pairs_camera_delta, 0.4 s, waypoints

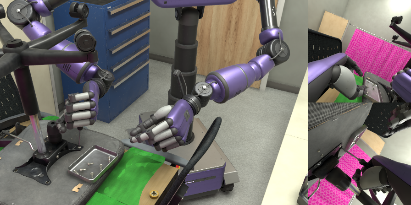R -372 62 1226, -79 22 -57, 61 44 -66, 0, tips 61 114 179, 36 74 111, 9 70 111, -18 66 103, -39 65 96. L -65 127 1270, -90 43 4, -13 -34 93, 24, tips 26 -47 218, 36 -117 220, 4 -76 130, -17 -70 115, -37 -68 104. Camera 1605, 2 -86 -52

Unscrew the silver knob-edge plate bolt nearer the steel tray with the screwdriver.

R: position x=+4 y=+4 z=-4 rotation rx=+0.3 ry=-2.3 rz=-1.8 thumb thumb_x=-1 thumb_y=+1 thumb_z=-1 index index_x=+0 index_y=-1 index_z=+0 middle middle_x=+0 middle_y=+1 middle_z=+0 ring ring_x=+0 ring_y=+0 ring_z=+0 little little_x=+1 little_y=+1 little_z=-1 | L: position x=+0 y=+0 z=-1 rotation rx=+0.2 ry=-0.2 rz=+0.3 grip=-1 thumb thumb_x=+0 thumb_y=-1 thumb_z=-1 index index_x=-2 index_y=+0 index_z=+0 middle middle_x=+1 middle_y=+0 middle_z=+0 ring ring_x=+0 ring_y=+0 ring_z=-1 little little_x=+0 little_y=-1 little_z=-1
